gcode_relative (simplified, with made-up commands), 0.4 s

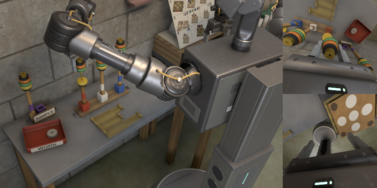R 358 -199 1045, 0 0 -100, 0 -100 0, 110. L 491 427 1009, 0 0 -100, -22 98 0, 49. Base. Camera -554 767 1850, 62 -39 -68, -49 -87 6

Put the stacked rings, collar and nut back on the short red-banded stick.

T2 G91 G1 X11.2 Y-4.5 Z-15.6 A0.0 B0.0 C0.0 S40.9
